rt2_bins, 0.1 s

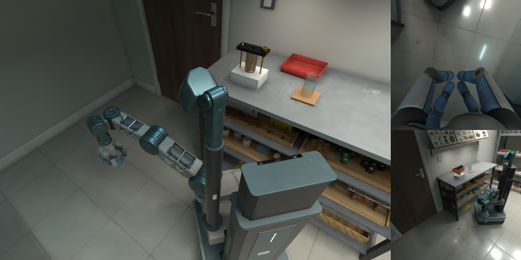R 307 575 661, 0 0 -100, -19 98 0, 16, tips 0 -18 157, 17 0 157, 0 17 157, -18 0 157. Base. Camera -417 257 1564, 68 -9 -73, -18 -98 -5

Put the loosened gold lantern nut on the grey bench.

0 128 128 122 128 128 128 230 128 128 128 128 128 128 128 128 128 128 128 128 128 128 128
